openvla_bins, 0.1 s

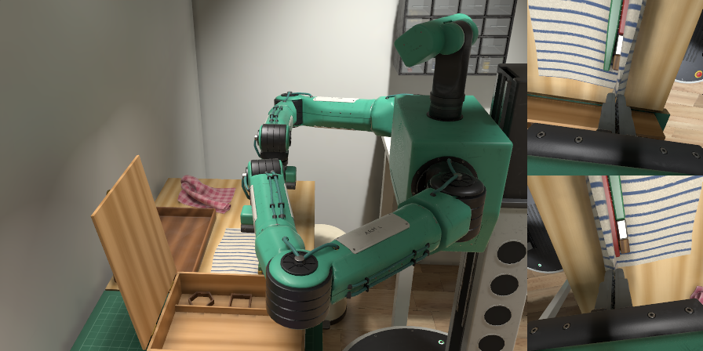R 31 90 1432, 2 89 45, -99 -3 10, 2. L 7 187 1237, 2 90 44, 99 3 -10, 2. Base. Camera 1575, -2 -90 -44

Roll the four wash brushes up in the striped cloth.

119 132 131 128 128 128 2 119 132 132 128 128 128 2 128 128 128
